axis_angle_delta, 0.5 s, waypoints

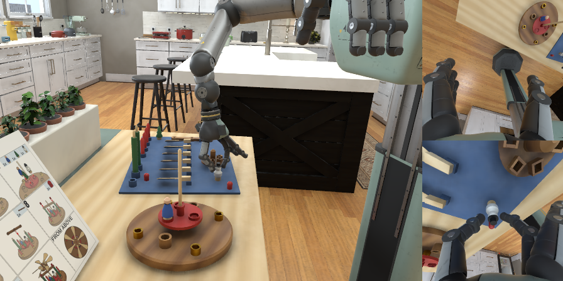R 385 -255 61, -13 18 -97, -92 -38 5, 27, tips 0 -23 145, 23 101 131, 0 21 147, -23 98 133. L 418 300 479, 0 0 -100, 0 -100 0, 126, tips 0 76 145, 23 -74 147, 0 -74 147, -23 -74 147. Base. Camera 683 680 493, -26 -90 -34, -96 27 3

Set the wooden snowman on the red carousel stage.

right position: -0.1 0.0 -0.2; rotation: 0.46 0.89 0.01 0.6; gripper: 1.9; thumb: 0.0 0.5 0.0; index: 0.0 0.2 -0.2; middle: 0.0 -0.5 0.0; ring: 0.0 0.4 -0.3
left position: 0.0 0.0 0.0
base: 0.0 0.0 0.0
